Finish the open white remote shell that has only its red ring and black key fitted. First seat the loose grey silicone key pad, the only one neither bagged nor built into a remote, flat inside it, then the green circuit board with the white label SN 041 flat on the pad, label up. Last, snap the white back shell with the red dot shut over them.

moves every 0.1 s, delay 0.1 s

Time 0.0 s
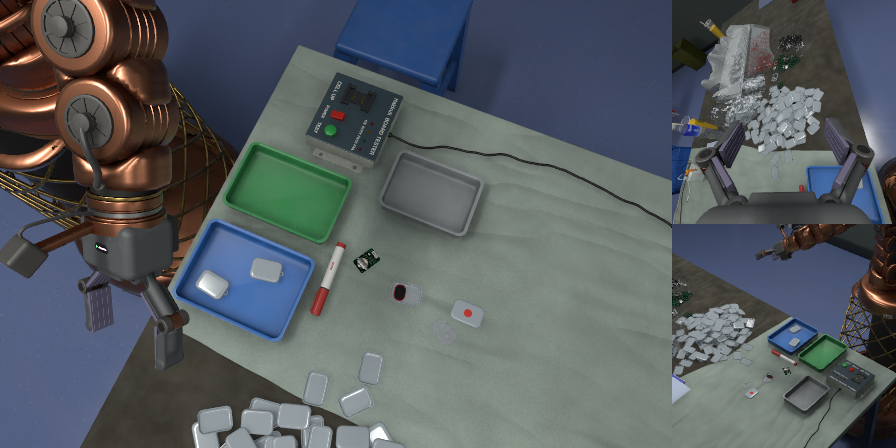C572 R447629257493559419417541537096e433562357

hold
R500500500
R502501499
R505502499500498501500
R509504498500497502500
R513506497500496503500
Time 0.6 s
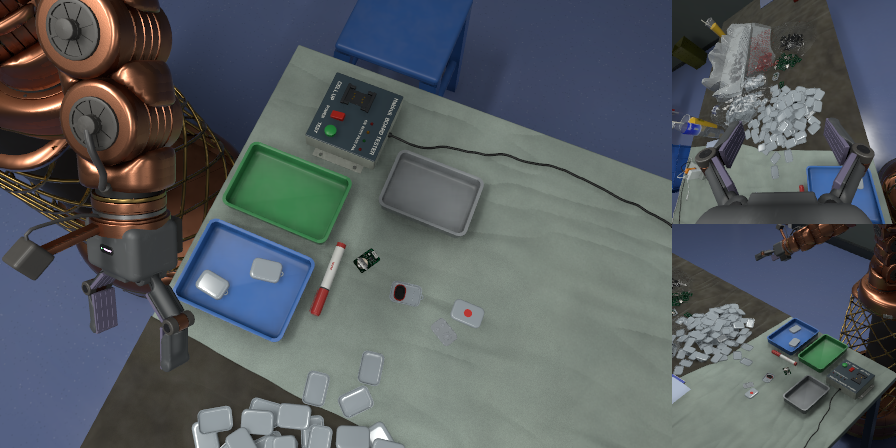C572 R449629256494558419416540536096e434563356

R518509497501495503500
R521511497501494503500
R524512496501493504500
R528513496500491504500
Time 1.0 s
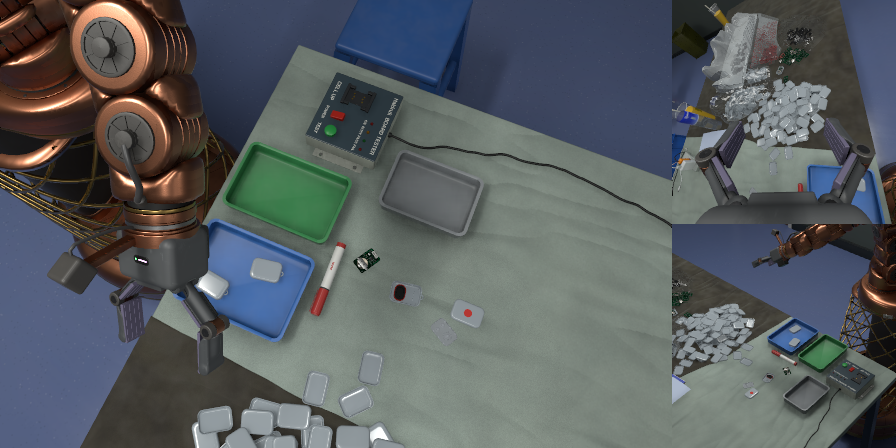C572 R457634255496559419412536530096e438565354

R531515496500490504500
R534518497501490505500
R536521498501489505500e514512486
R537523499501488505500
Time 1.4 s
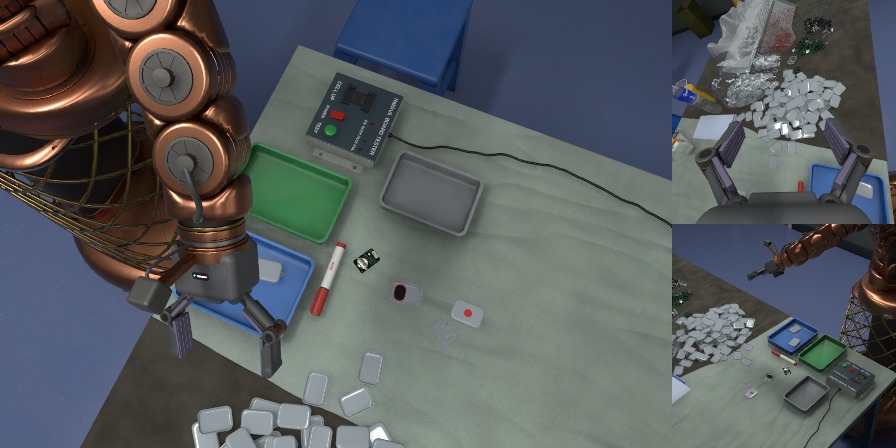C572 R470640253503560420406528518096e444570349

R539525500501488505500
R541526500500487505500
R542527502500487505500
R541530504501487505500
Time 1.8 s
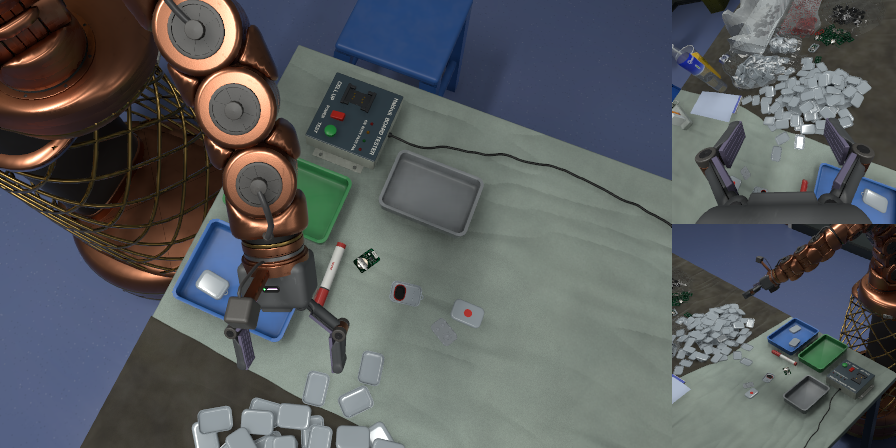C572 R487651253511561422402520502096e451577344

R542530505501486505500
R542531507501486504500e517521487
R541533508501486504500e516522488
R539532509500486504500
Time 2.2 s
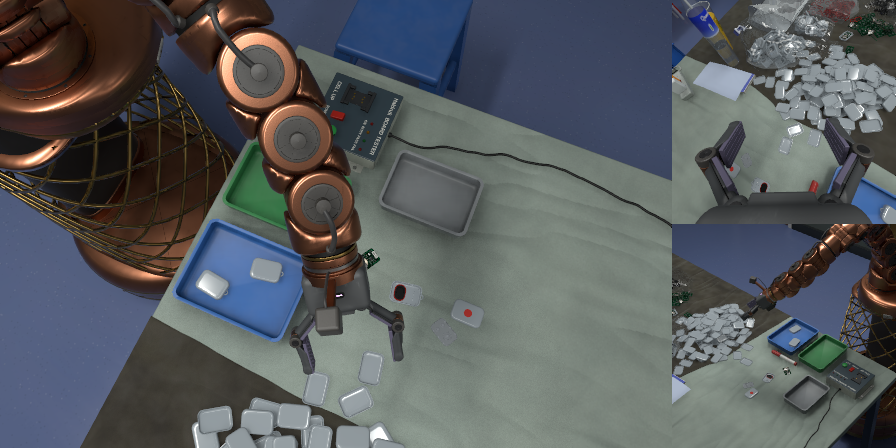C572 R505664255520564426402513484096e459586339

R538532510500487503500
R536532511500488503500
R534533512500488503500
R533530513500488502500
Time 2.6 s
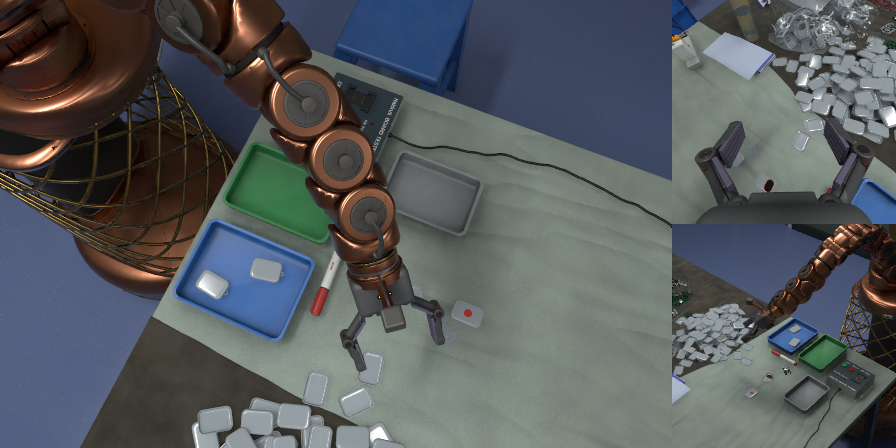C572 R520678259528565430406506467096e466597335

R529529513501488502500
R527528513501489502500e511521493
R524526512500490501500e510519495
R522525512500491501500
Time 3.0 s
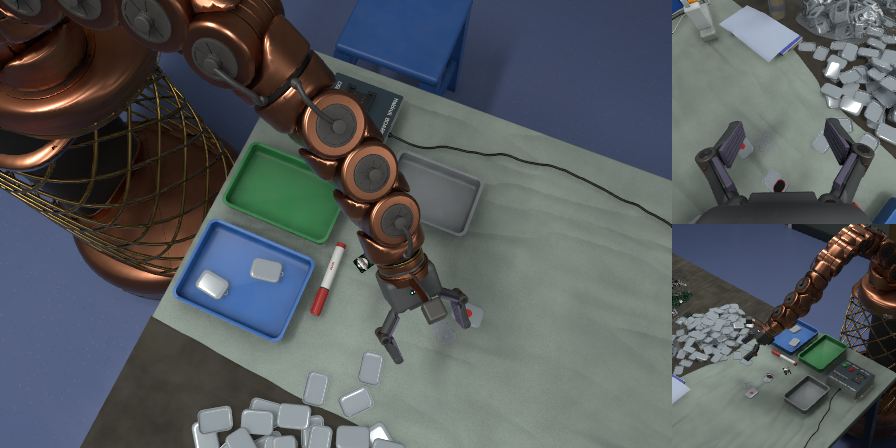C572 R532690264536567435412503454096e472607332

R519521511500492501500
R517518510500493501500
R514518509500494501500
R511515507500495500500
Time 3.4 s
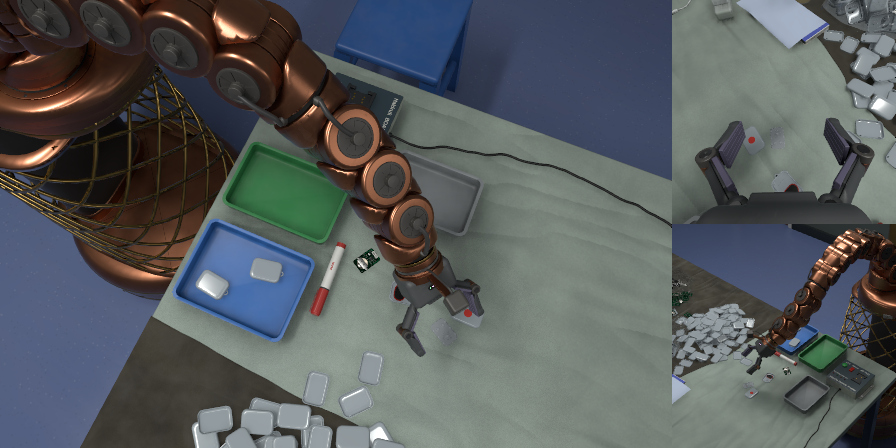C572 R540700269541568439417501444096e476615331

R509511506500496500500
R507508505500497500500
R505506504500498500500
hold
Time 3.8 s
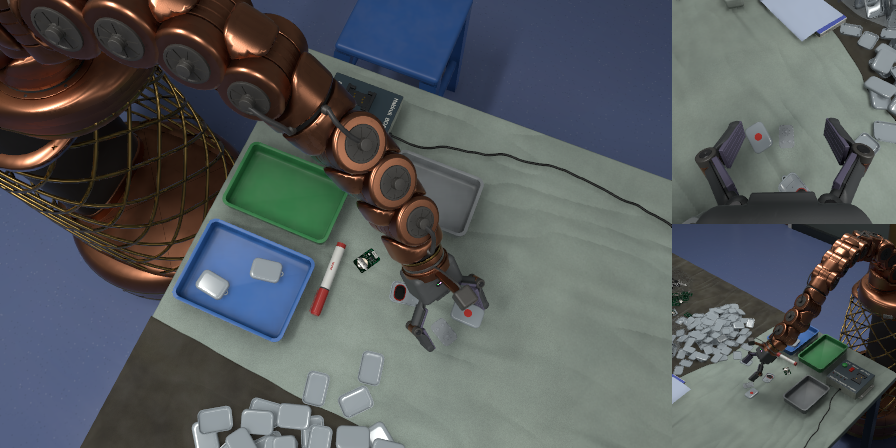C572 R544704271544568442420500440096e477620330

R501501500
hold
hold
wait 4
R500504500500499500460
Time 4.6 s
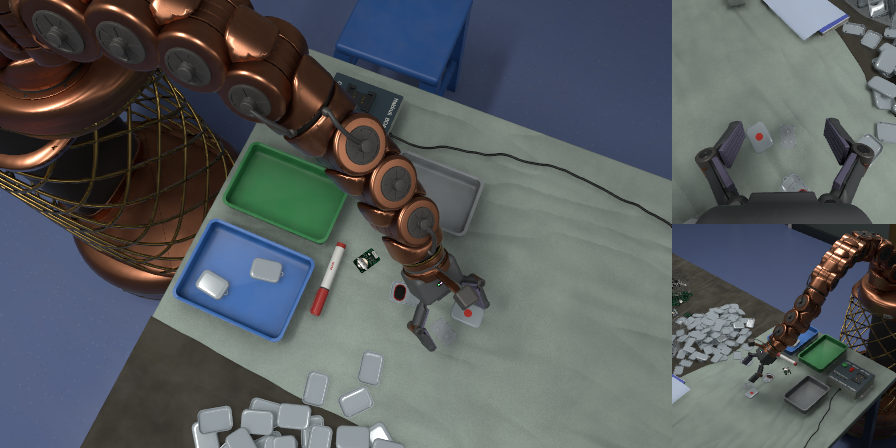C572 R544705271544568442420500440096e477621330

R499508499500499500460
R499512497500500500460
R499515496499500500460
R499517497499499500460
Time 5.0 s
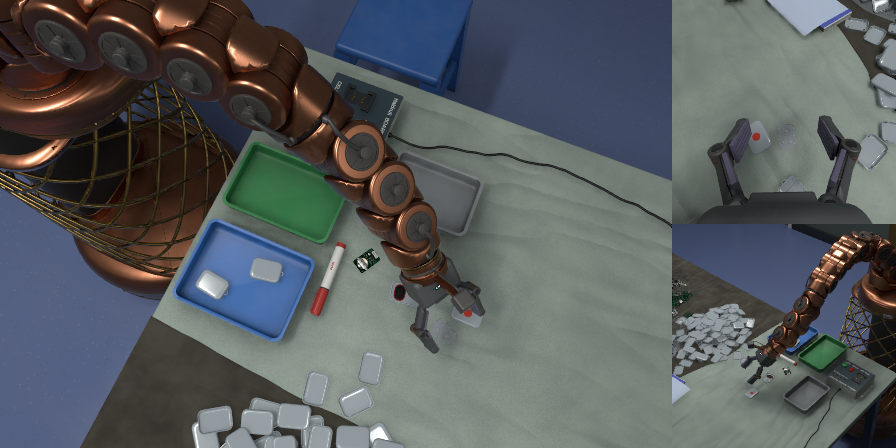C572 R544708271544568442420500440083e477624329

R499517498500499500462
R499517498
R500517500
R500514501
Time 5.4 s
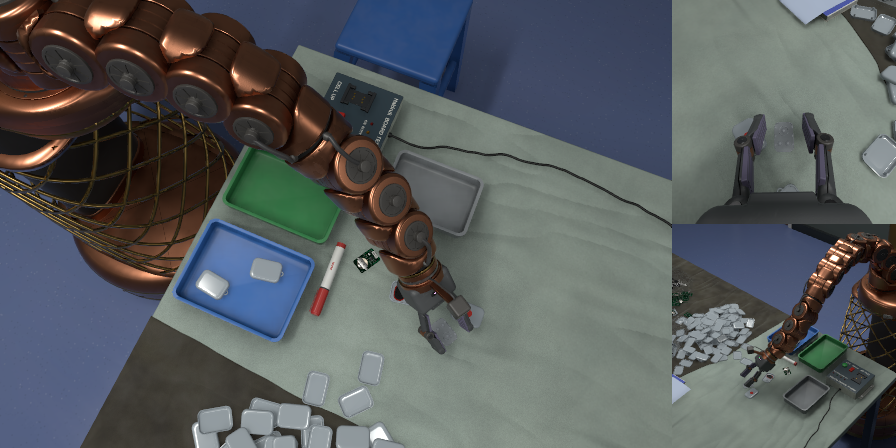C572 R543716270544568442421499439043e477631327

R501510500
R501506499
R500505500
hold
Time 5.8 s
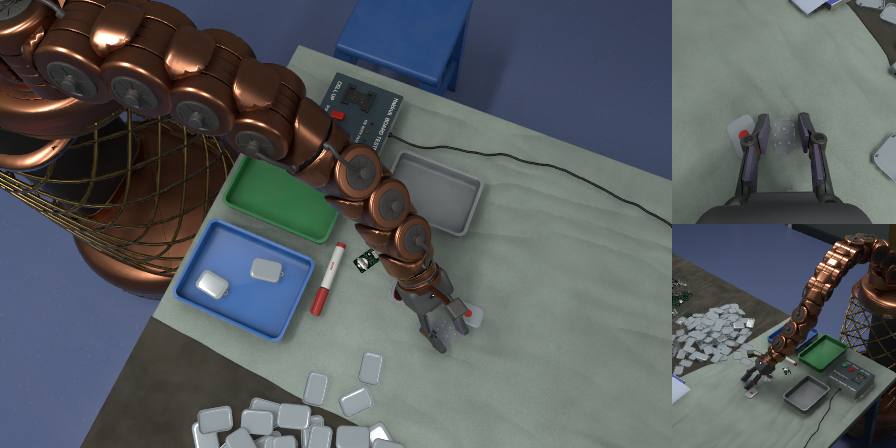C572 R544720270544568442421500439037e476635325

hold
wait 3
R500502500500500500490
R500502500500500500490
R500502500500500501490
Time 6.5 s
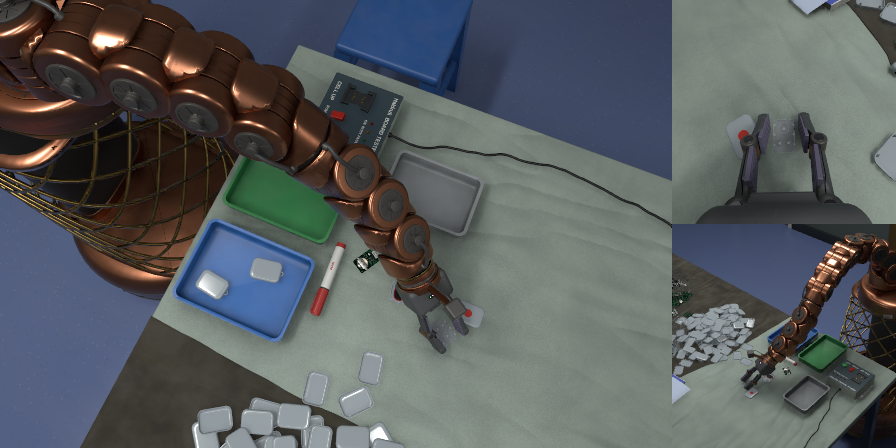C572 R544720270545568442421500439037e476636325

R500502501500500501492
hold
hold
hold
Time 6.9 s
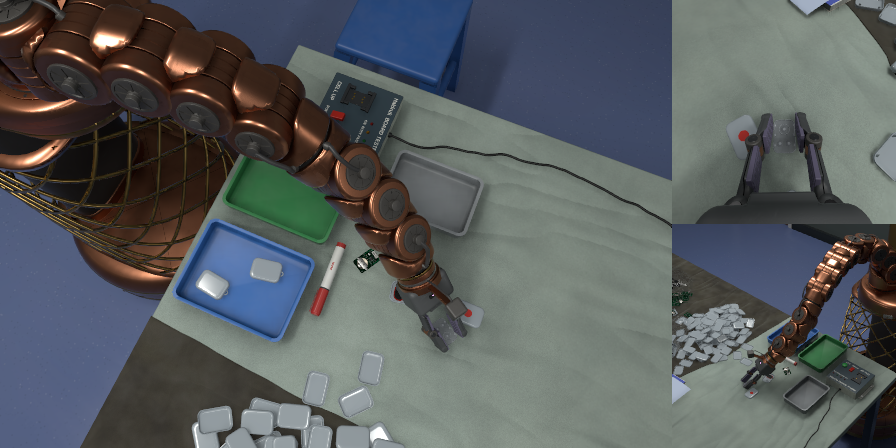C572 R544720270545568442421500439029e476636325

hold
R499496501
R499488501
R500475500
R501466499
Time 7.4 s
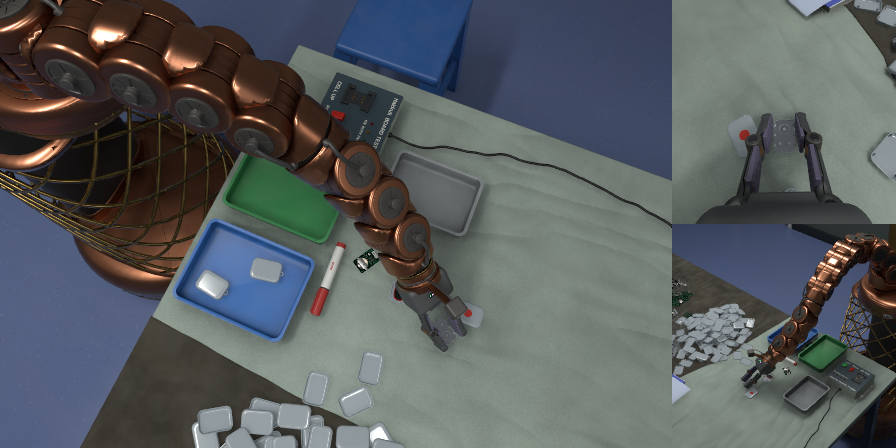C572 R543718270544568442421499439029e476634326

R500466499
R499472500501500500500
R500479500
R500487500
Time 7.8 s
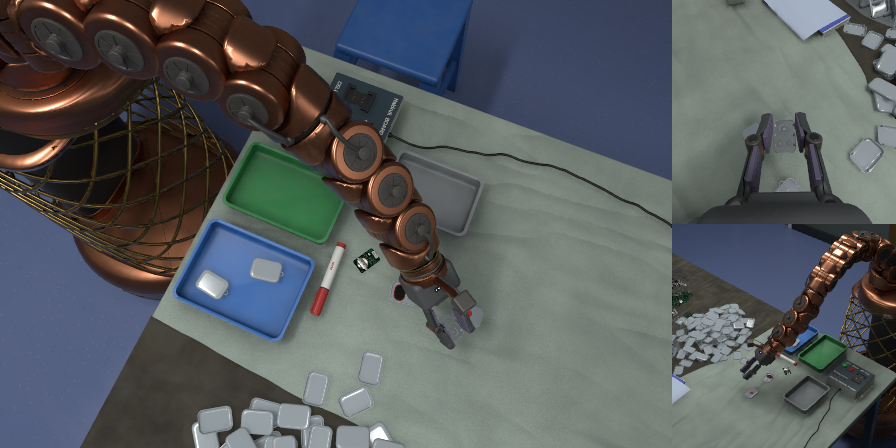C572 R543705270545568442421500439029e476621329

R501495501
hold
hold
hold
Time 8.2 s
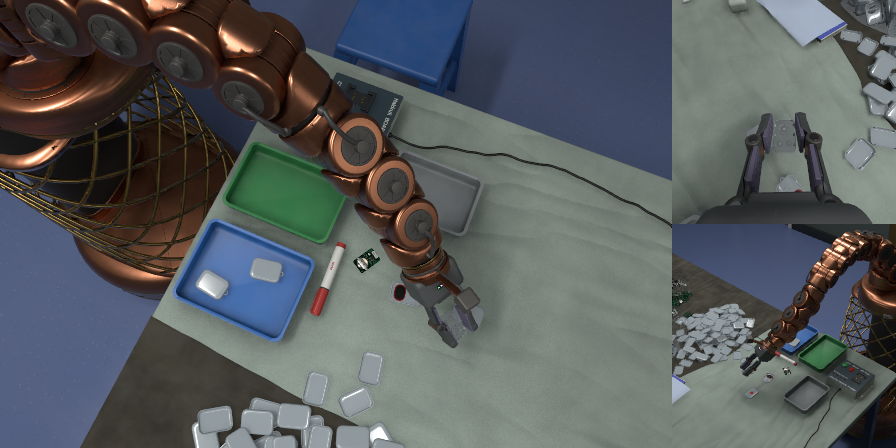C572 R544701270545568442421500439029e477618329

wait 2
R497501503500497500500
R492502506500494500500
R488503508500491500500
R486503508500490500500
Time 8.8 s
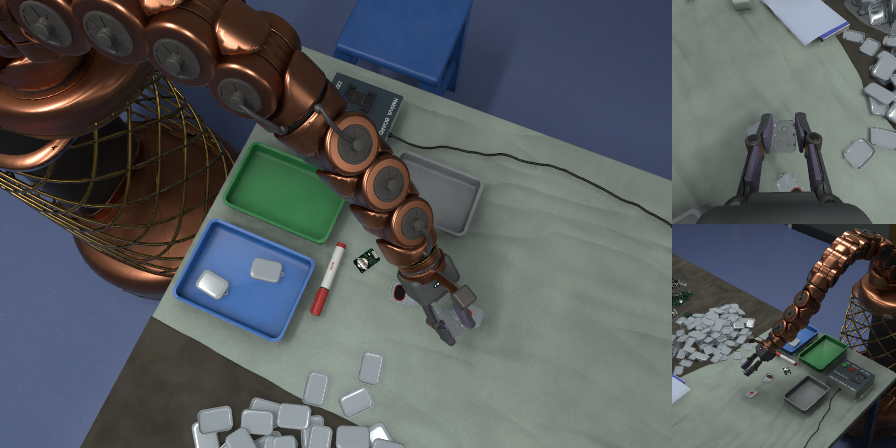C572 R543702271547568443423500437029e475618330

R485505509500489500500
R485506509501489501500
R487506508501491501500
R491503505501494500500
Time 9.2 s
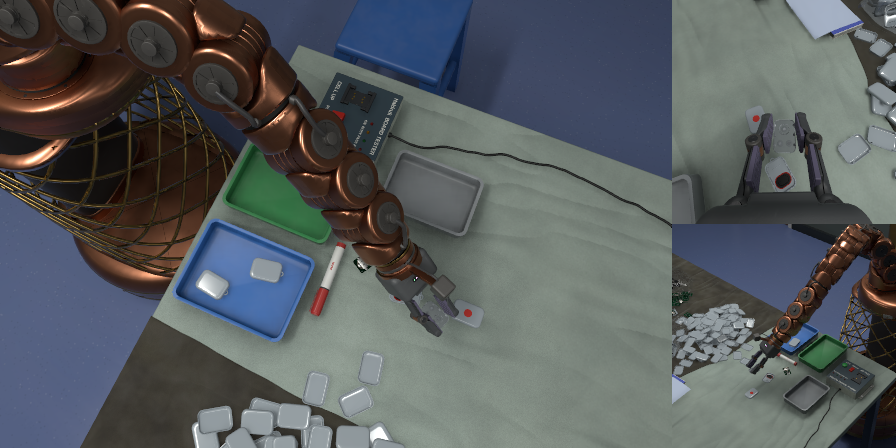C572 R537703275555568451434500425029e467619332

R492505505501495500500
R491507506501495501500
R491506505501495501500
R493503503500496500500
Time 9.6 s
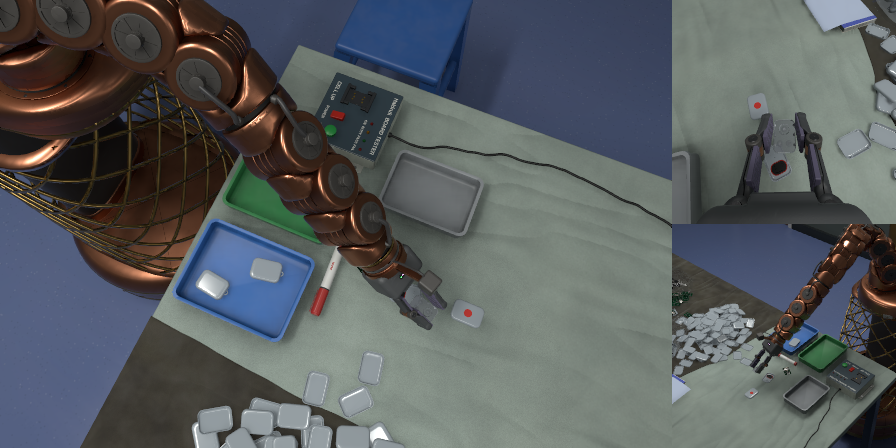C572 R533705278558568456440500420029e462621333

R494502503500496500500
R494502504500496499500e503496504
R494501503499496499500e503496505
R495501504499495499500e503496504
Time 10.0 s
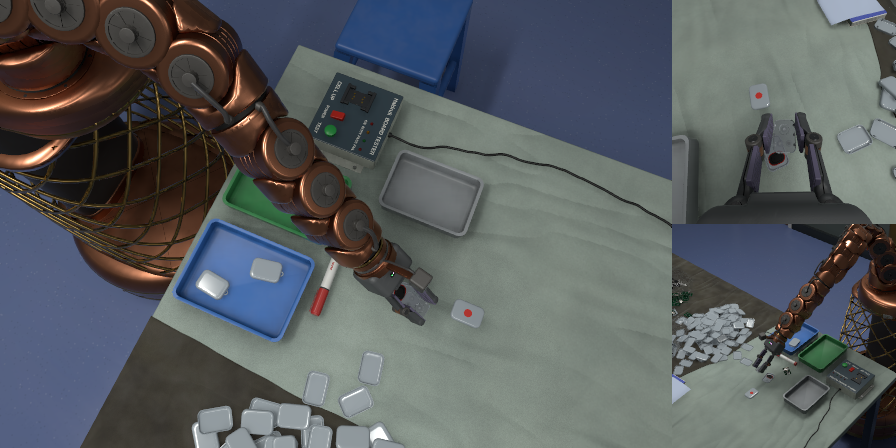C572 R530707279560569460445500417029e460622334

R494502504500495500500e500498501
R489505507500493501500e498499502
R479510516500487500500e497499504
R471515520500483501500e496500499
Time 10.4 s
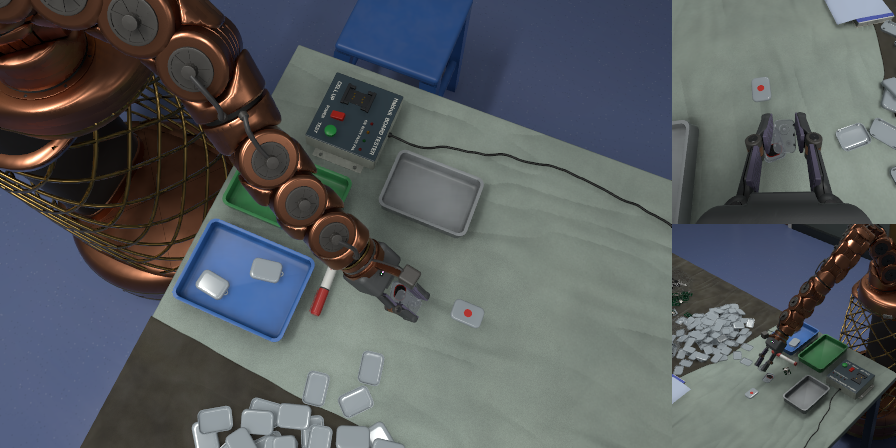C572 R527707281564568464452500412029e460621335

R472514519501483501500e495498492
R478513517501486501500e497499487
R485510512501491501500e498498489
R492506507501495500500e499499490
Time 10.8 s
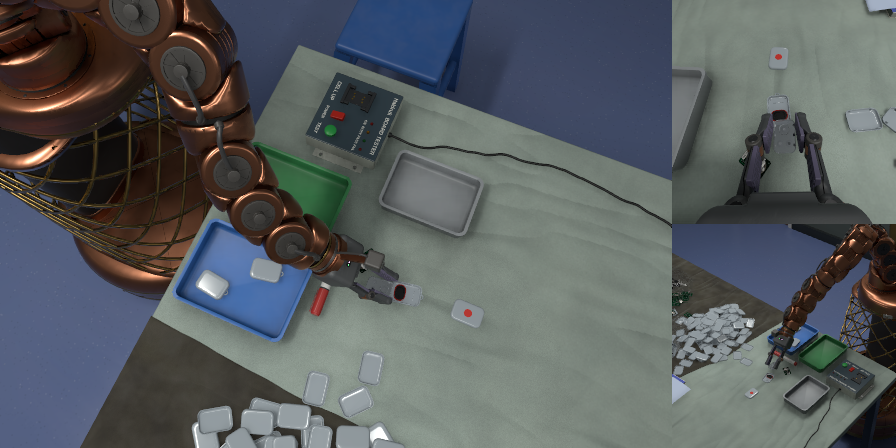C572 R516713289570568479472499404029e458621335

R496503503e499500495
hold
hold
hold
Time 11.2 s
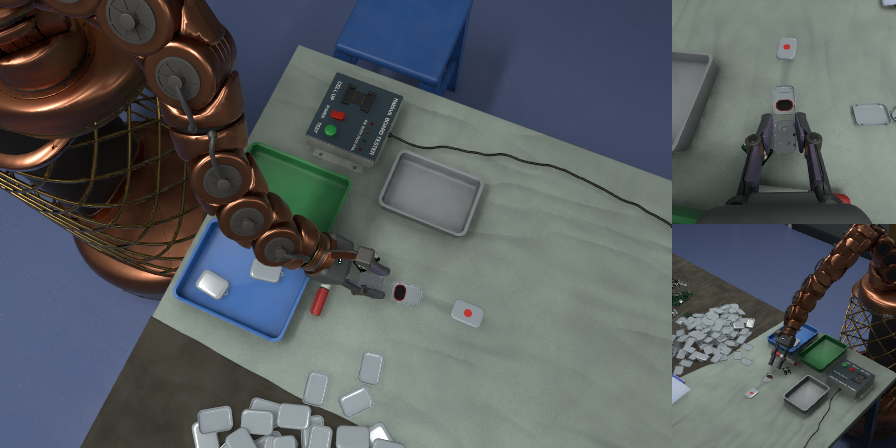C572 R514714291571568482476500403029e457621333

hold
R504501499
R510501498
R517501496500499501500
R522500495
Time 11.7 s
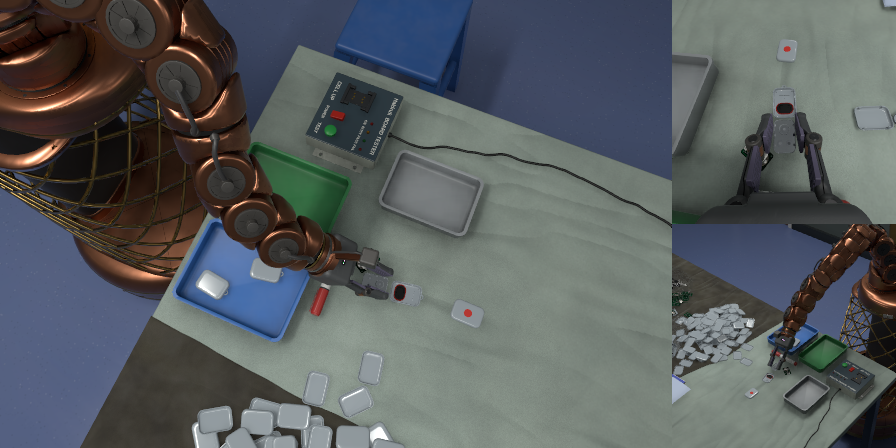C572 R516714290571568482476500403029e458621332

R526500494500499500500
R523501493500499499500
R518504495
R510508498
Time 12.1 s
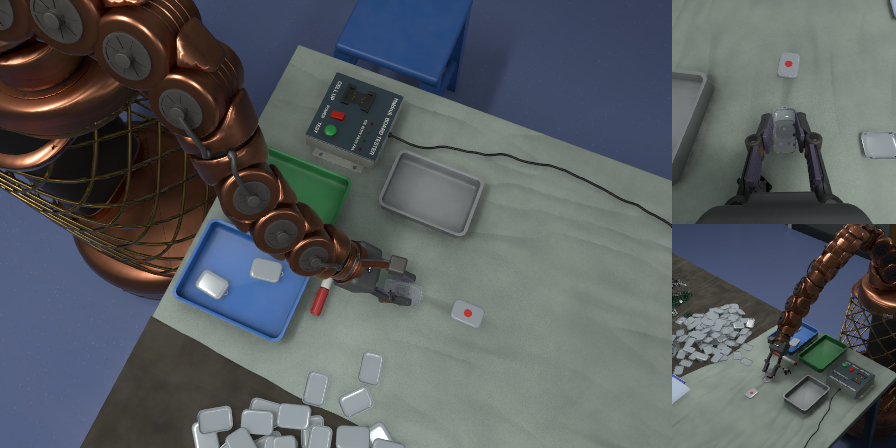C572 R526715288571569484478500402029e459622324

R505507500500500500500
R502504500
R500502500
hold
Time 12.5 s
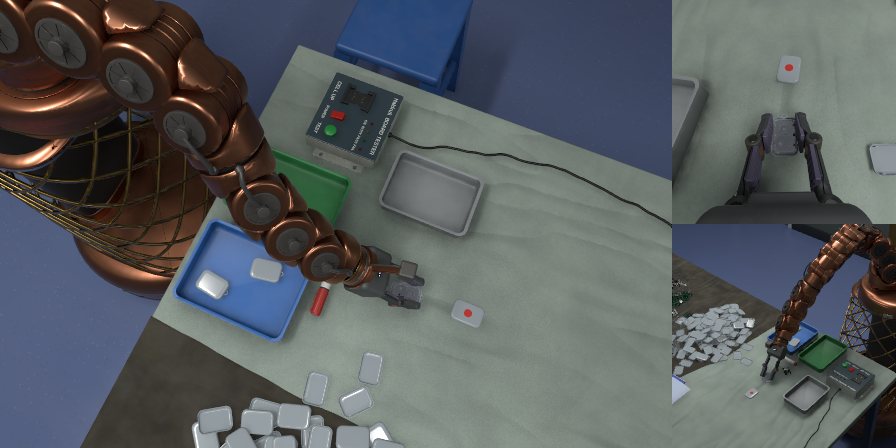C572 R529718287571569484478500402029e460625322

hold
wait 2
R500500500500500500510
R500500500500500500507
hold
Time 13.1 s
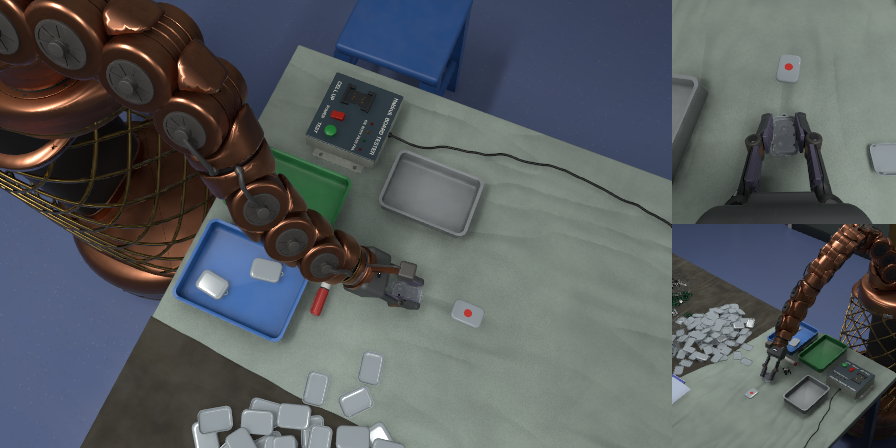C572 R529718287571569484478500402029e460625322

hold
hold
hold
R500493501500501501507
R500487501500504502500
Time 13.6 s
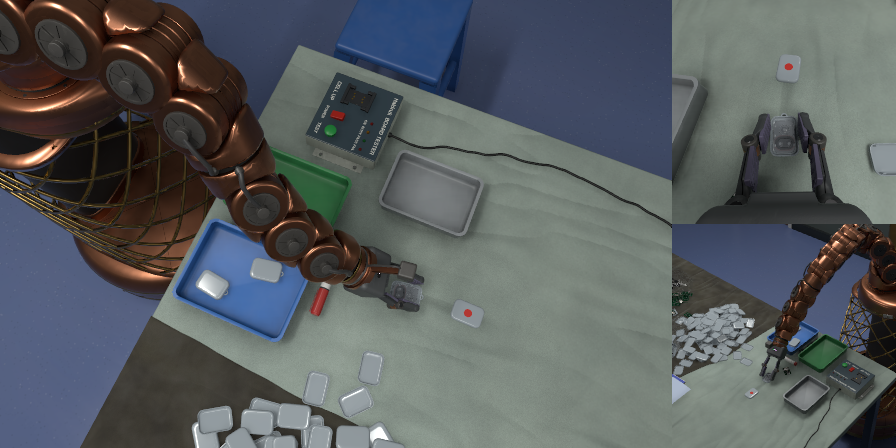C572 R529718287571569484478500402036e460625322

R499486503501510505500
R498490504503516508500
R498493505504518509500
R497497504503516508500
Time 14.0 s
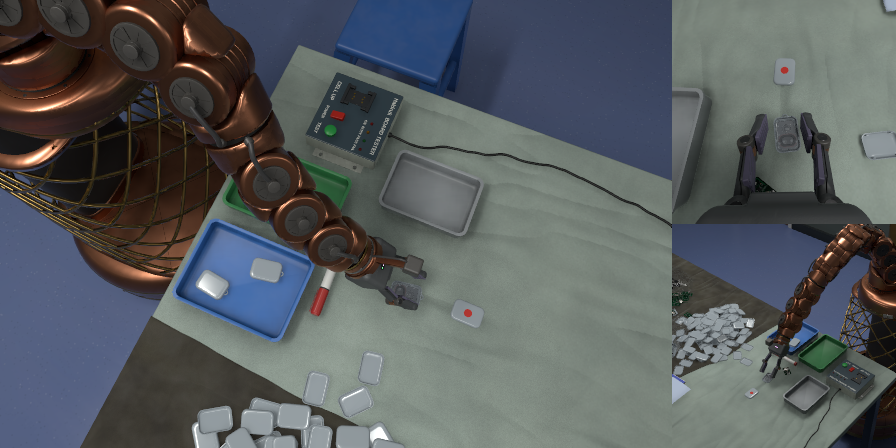C572 R528713288564573477466501406043e464618329

R497498503503514507500
R497498503503513506500
R496499503502513506500
R496498504502516506500
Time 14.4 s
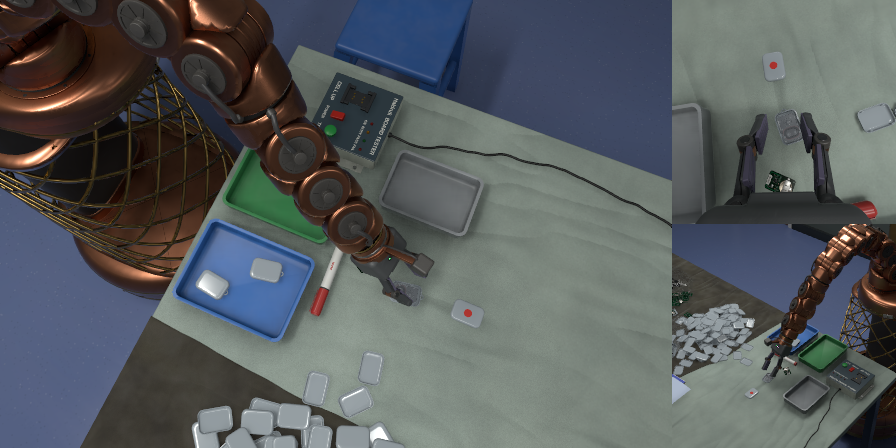C572 R527711289552580469447501415043e468611331

R496498505503521505500
R494499506504525505500
R492499507503527504500
R491498508502529503500
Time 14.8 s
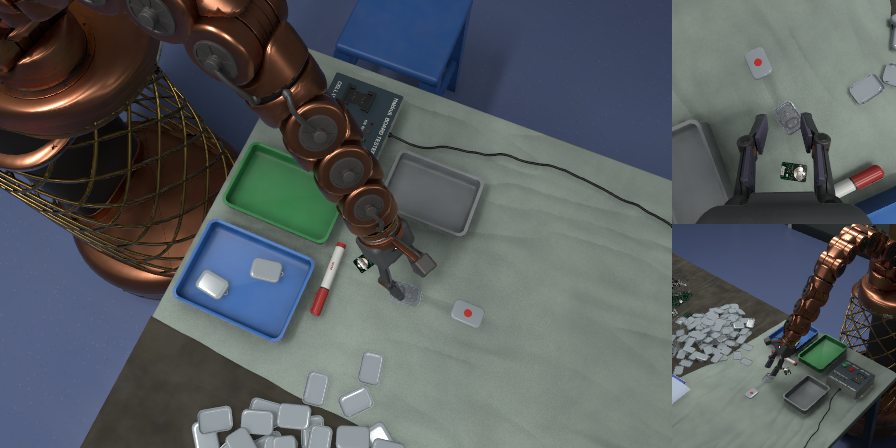C572 R526710291537585461426501433043e473608335

R492498508500530502500
R492498509500530501500
R492499509499529501500
R492498508498529501500
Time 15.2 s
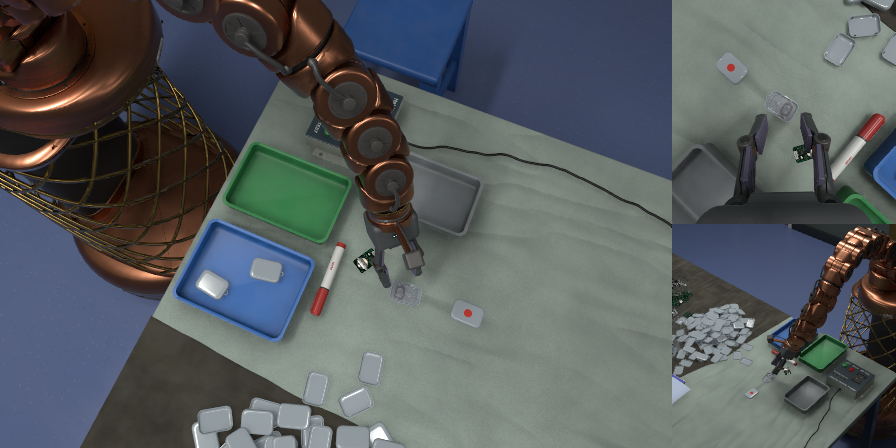C572 R522709295517586452405501469043e478608343

R493499508498530500500
R492500509498530500500
R493501509497530501500
R492502509497530502500e519517507
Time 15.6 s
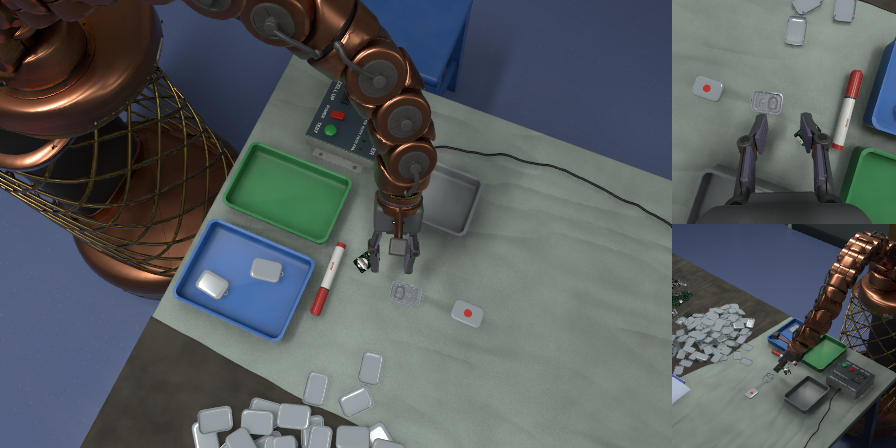C572 R519708298495585448401501510043e484612349

R492501508496529502500
R489502509496532503500
R491502509495531503500
R493501508496528503500
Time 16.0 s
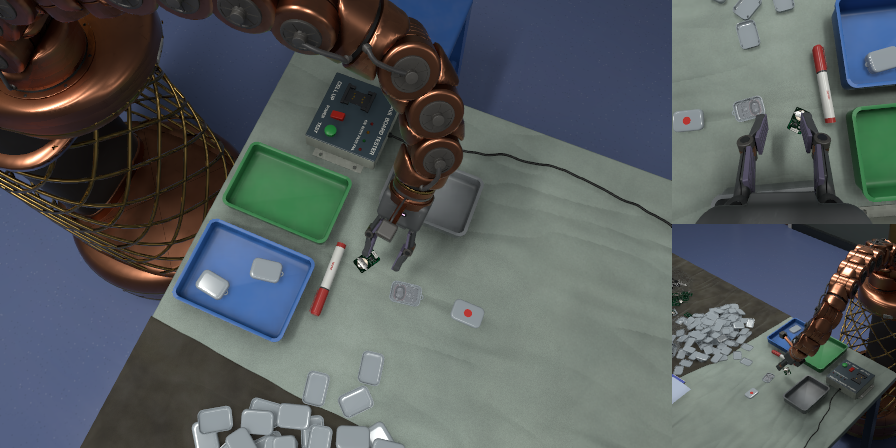C572 R516709302472583452414500550043e491619350

R495502507497524503500
R495501504497519503500
R496502504498512502500
R497502503499507502500
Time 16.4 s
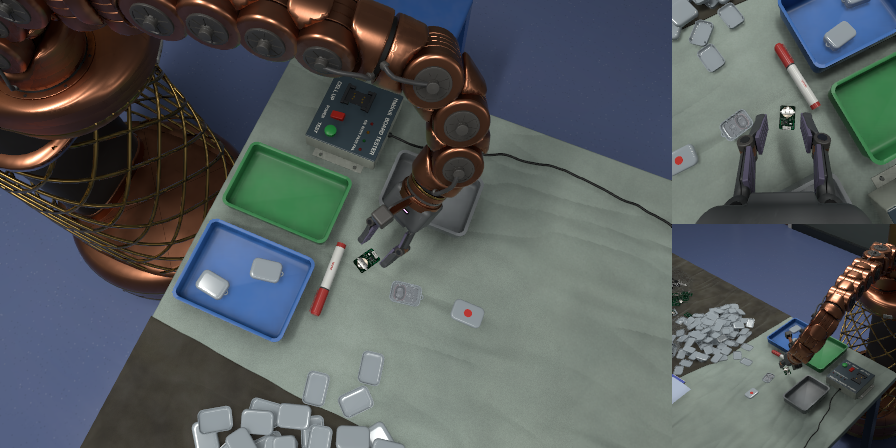C572 R514709304455580460434500575043e496630350

hold
hold
hold
hold
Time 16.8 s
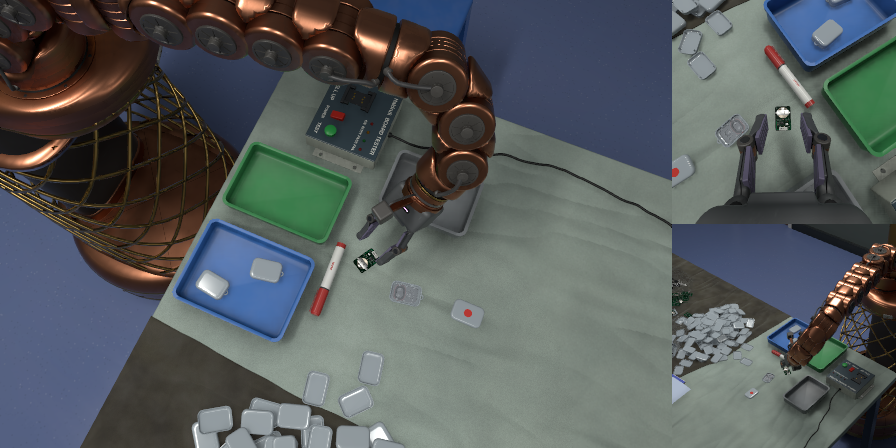C572 R513709305450579464441500581043e497633350

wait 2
R497503497500501500496
R495508494
R493515493
R493520493
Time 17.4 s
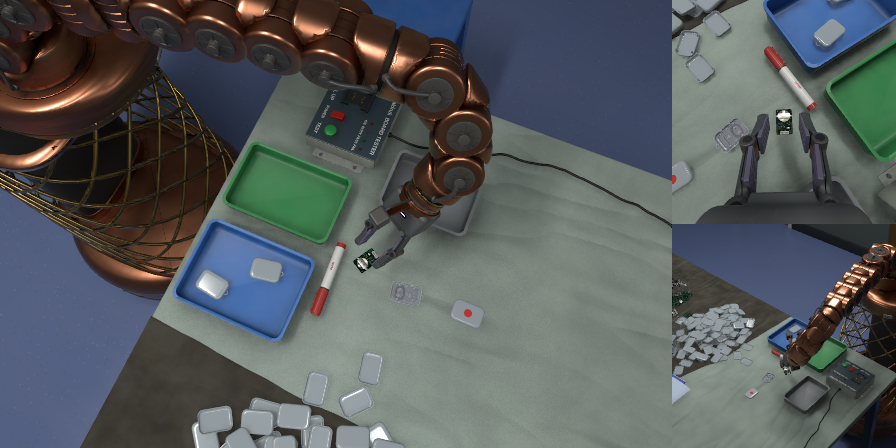C572 R512712304450579464442500581039e497634349

R495519496
R498516498
R500512500
R500508500
